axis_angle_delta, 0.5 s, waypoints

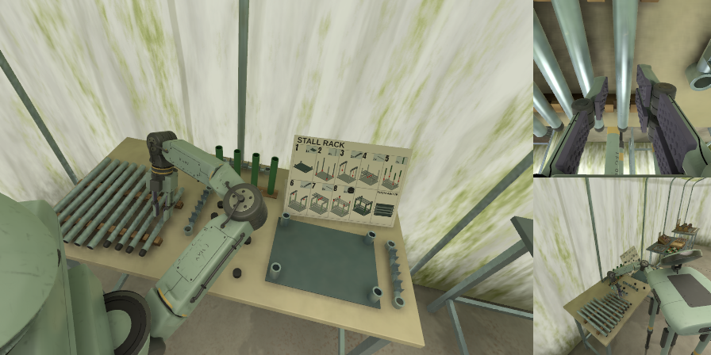R 387 389 55, -26 -27 -93, 72 -70 0, 29. Base. Camera 343 -230 781, 43 57 -70, 84 -53 9

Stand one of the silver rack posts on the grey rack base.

position: 0.0 0.0 -2.7; rotation: 0.90 -0.44 -0.02 0.1
base: 0.0 0.0 0.0
